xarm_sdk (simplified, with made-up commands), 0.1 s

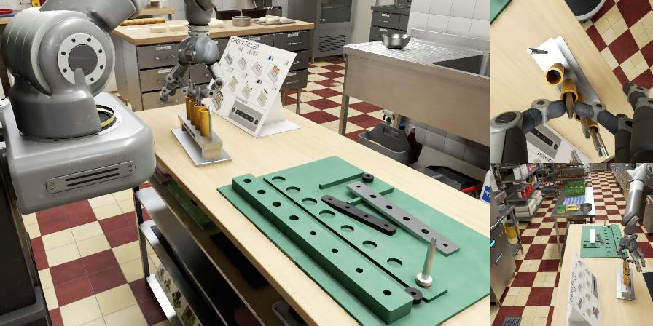R 474 458 1012, -4 4 -100, -73 68 6, 11, tips 0 -20 157, 30 95 176, 0 14 160, -30 94 176. Base. Camera -19 -650 1375, 46 78 -44, 86 -51 0
arm.set_servo_cartesian([474.1, 458.1, 1012.0, 176.8, -0.1, -132.8])
arm.set_gripper_position(63)
arm.move_thumb(0.0, -20.3, 157.0)
arm.move_index(30.3, 94.7, 176.1)
arm.move_middle(0.0, 14.3, 159.6)
arm.move_ring(-30.3, 94.4, 176.3)
base.move(0.0, 0.0, 0.0)

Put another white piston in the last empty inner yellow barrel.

arm.set_servo_cartesian([474.3, 457.7, 1035.1, 176.8, -0.1, -132.8])
arm.set_gripper_position(165)
arm.move_thumb(0.0, -28.3, 157.6)
arm.move_index(30.3, 111.7, 167.1)
arm.move_middle(0.0, 25.0, 160.0)
arm.move_ring(-30.3, 111.9, 166.8)
